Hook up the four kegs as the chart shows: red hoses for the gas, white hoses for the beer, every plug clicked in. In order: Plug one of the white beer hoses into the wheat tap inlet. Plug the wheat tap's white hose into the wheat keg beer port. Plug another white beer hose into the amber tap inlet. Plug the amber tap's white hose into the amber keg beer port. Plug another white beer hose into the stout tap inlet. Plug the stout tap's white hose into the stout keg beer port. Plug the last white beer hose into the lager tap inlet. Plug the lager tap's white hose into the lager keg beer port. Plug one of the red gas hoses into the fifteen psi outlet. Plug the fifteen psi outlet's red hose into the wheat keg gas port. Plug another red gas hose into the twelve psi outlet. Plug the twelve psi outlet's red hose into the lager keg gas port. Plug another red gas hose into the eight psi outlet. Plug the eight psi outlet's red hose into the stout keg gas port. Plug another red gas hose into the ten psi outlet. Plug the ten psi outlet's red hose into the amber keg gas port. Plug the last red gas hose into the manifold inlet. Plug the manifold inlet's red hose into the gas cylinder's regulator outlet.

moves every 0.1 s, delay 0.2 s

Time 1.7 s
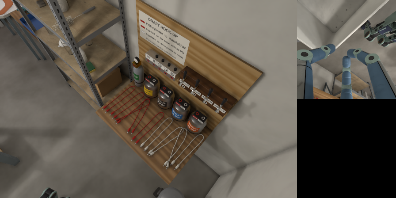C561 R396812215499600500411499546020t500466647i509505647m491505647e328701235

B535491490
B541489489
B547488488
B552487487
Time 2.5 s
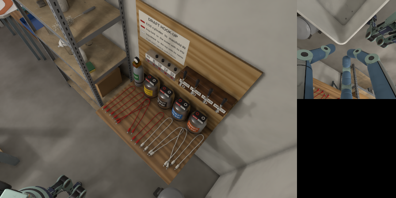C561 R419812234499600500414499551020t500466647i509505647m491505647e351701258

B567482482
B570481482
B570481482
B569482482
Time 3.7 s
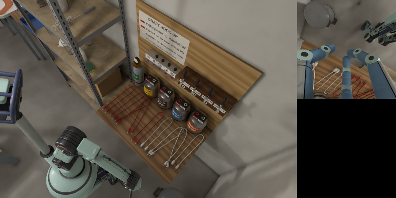C561 R481813276499600500423499564020t500466647i509505647m491505647e418701310

B535491491
B529492493
B522494494
B515497496
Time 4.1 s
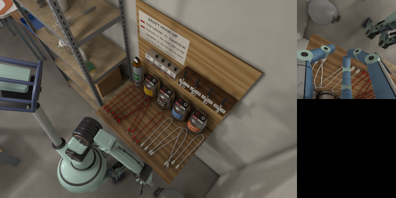C561 R495813284499600500425499566020t500466647i509505647m491505647e433701320

B508498498
hold
hold
hold
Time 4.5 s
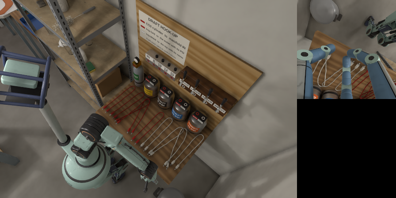C561 R501813287499600500426499567020t500466647i509505647m491505647e439701324

hold
hold
hold
hold
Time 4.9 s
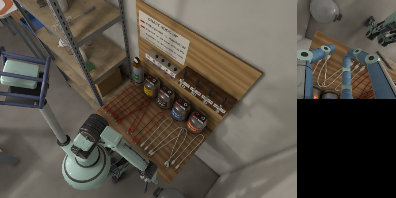C561 R500813287499600500426499567020t500466647i509505647m491505647e439701324

R510502507501501500500
R521505515502503500500
R532509521502504501500
R538512525502503502500
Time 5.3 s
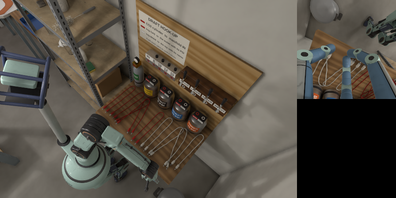C561 R503813289499600501427498568020t500466647i509505647m492505647e440702324

R540515525500502505500
R540517522498501507500
R539519518496500509500
R537520514494499511500
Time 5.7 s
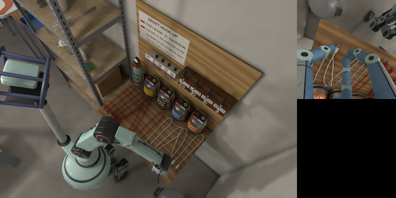C561 R519819299493600502430494571020t500466647i508505647m492505647e452709324

R534521511492499512500
R532521508490499512500
R531521507489498512500
R530520506489498511500
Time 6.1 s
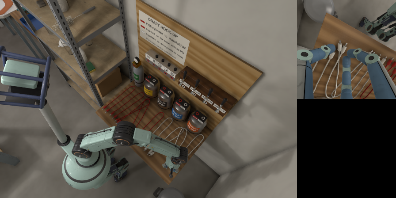C561 R534827304476597491431489571020t500466647i508505647m492505647e471724325

R529519505489499510500
R526519504489499508500
R522522504490499505500
R517525503491500503500
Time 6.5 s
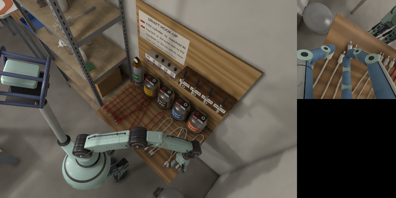C561 R547835306461589475431489572020t500466647i508505647m492505647e487750327

R509526502
R503525500
R500515500500499500500
R500505500
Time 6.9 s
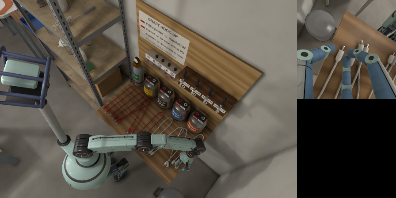C561 R553846307457584467431494573020t500466647i508505647m492505647e494774329

hold
hold
R500505506
R500510512500499500500
R501508510
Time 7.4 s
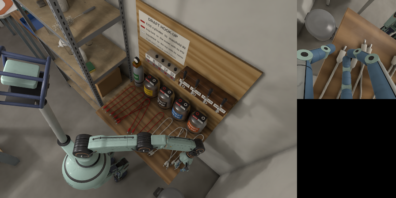C561 R552848307457584466431494572020t500466647i508505647m492505647e494776329

hold
R500500500
hold
hold
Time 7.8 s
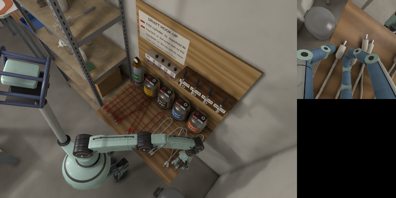C561 R553851311457584466430494571020t500466647i508505647m492505647e495779331

R498505503
R496511504
R497513503
R499512501
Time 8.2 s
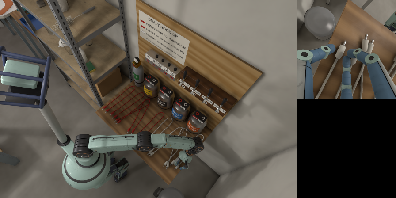C561 R552852311458584466430494571020t500466647i508505647m492505647e495778331

R500510500
R500507500
Rm498500500
Rt500501500m497500501
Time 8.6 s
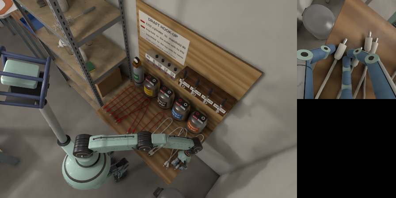C561 R551857312457584466430494571019t500466647i508505647m493505646e495780332

Rm495500502
Rm494500502
R499504501t500502501m492500503
R499505501m491500504
R499506501m490501504
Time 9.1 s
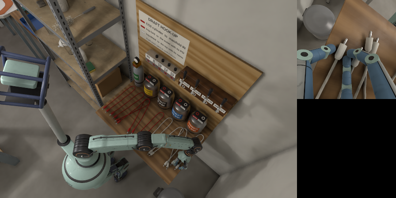C561 R552857312458584465430495571019t500466646i508505647m493505646e495780332

hold
hold
R499505501t500507500i495497500m504498501
R499504501
Rt500507499m503498500
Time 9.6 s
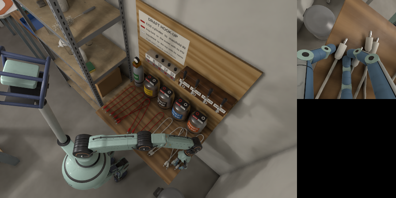C561 R552857312458584465430495571019t500466647i508505647m493504646e495779332

Rt500507499
Rt500507499
Rt500501500
Rt500503498i491496495m506496496
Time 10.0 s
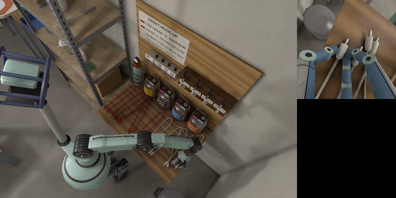C561 R552857312458584465430495571012t500473647i508503648m495503647e495779332

Rt500506497i487494492m510494493
Rt500508497i486494492m511494493
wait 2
R499493500
R497483500
